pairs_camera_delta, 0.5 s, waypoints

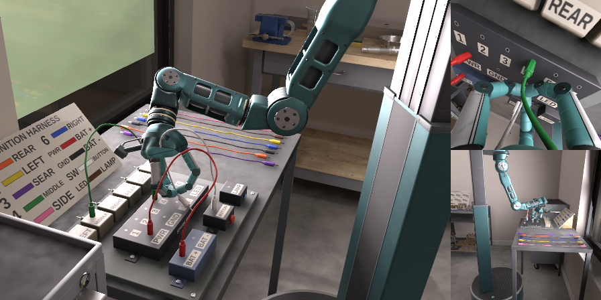R -106 99 974, 21 96 19, 45 -27 85, 0, tips 0 -9 137, 3 2 137, -8 5 136. Base. Camera 1397, 6 -89 -46

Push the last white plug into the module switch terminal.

position x=+0 y=+2 z=+1 thumb thumb_x=+0 thumb_y=+7 thumb_z=-5 index index_x=-10 index_y=-6 index_z=-8 middle middle_x=+8 middle_y=-5 middle_z=-6 | base forward=+0 left=+0 turn_left=+0.0
